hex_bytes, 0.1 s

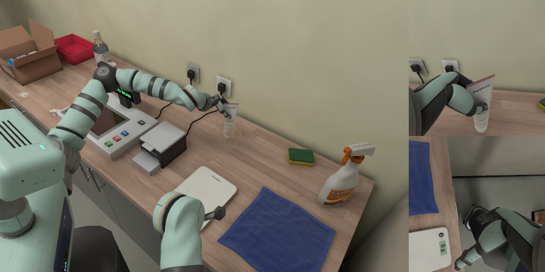R -47 605 294, -3 68 73, -13 72 -68, 81, tips 13 -11 103, 18 89 104, 3 90 105. L 98 619 780, 66 74 -13, -20 1 -98, 13, tips 12 -24 105, 17 -50 105, 4 -50 105. Camera 780, 0 69 73, 100 0 0

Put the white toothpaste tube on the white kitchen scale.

8008008008008008000008008008008008008008008008007EB9147F977580C893FFF800800800800800800800800800
